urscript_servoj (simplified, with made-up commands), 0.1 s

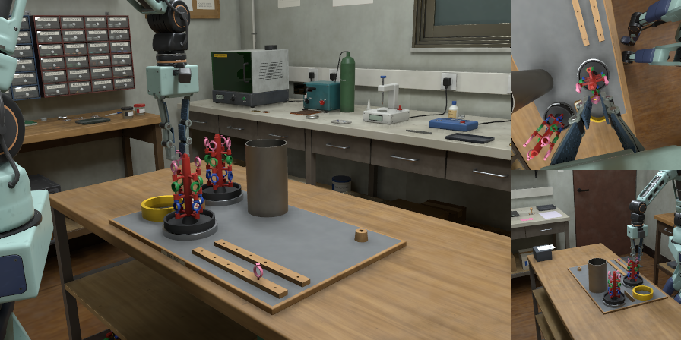R joints -50 18 -8 108 4 55 105, 357 302 193, -1 0 -100, -91 -42 1, 22. Torso joints 403. Base. Camera 215 -782 429, 27 93 -26, 96 -29 -3
servoj([-0.8663, 0.3146, -0.1474, 1.8848, 0.0645, 0.9522, 1.8261])
rq_move(215)
set_torso([0.403])
set_base([0.000, 0.000, 0.0000])

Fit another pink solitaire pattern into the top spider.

servoj([-0.8650, 0.3235, -0.1462, 1.8933, 0.0666, 0.9346, 1.8242])
